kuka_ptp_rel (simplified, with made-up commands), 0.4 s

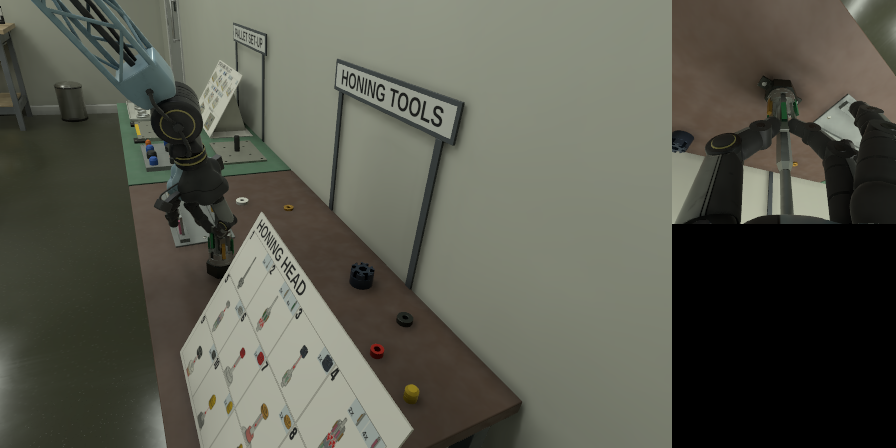R joints 29 19 4 125 21 23 -129, 604 -209 124, 30 4 -95, 7 100 6, 6, tips 0 -16 175, 30 94 176, 0 14 177, -30 94 177. Torso joints 437. Camera 15 -759 580, 80 36 -48, 45 -89 9

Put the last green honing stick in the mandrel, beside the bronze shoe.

PTP_REL {A1 -0.10, A2 -0.54, A3 -0.12, A4 0.05, A5 -0.19, A6 0.44, A7 0.25}
GRIP(0.0)
